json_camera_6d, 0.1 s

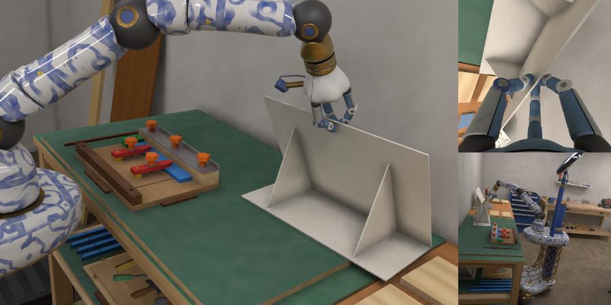R 226 -61 1002, 32 70 65, 68 -64 36, 0, tips 0 -9 146, 4 4 145, -6 5 143. Base. Camera 593, 8 -92 -39
{"arm": {"position": [0.226, -0.061, 1.002], "rotation": [-0.661, -0.327, 0.676, 0.681, -0.640, 0.356], "gripper": 0.000, "thumb": [0.000, -0.009, 0.146], "index": [0.004, 0.004, 0.145], "middle": [-0.006, 0.005, 0.143]}, "base": [0.000, 0.000, 0.000]}

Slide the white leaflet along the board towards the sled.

{"arm": {"position": [0.223, -0.063, 1.005], "rotation": [-0.661, -0.327, 0.676, 0.680, -0.641, 0.355], "gripper": 0.014, "thumb": [0.000, 0.011, 0.133], "index": [-0.015, -0.011, 0.128], "middle": [0.013, -0.007, 0.129]}, "base": [0.000, 0.000, 0.000]}
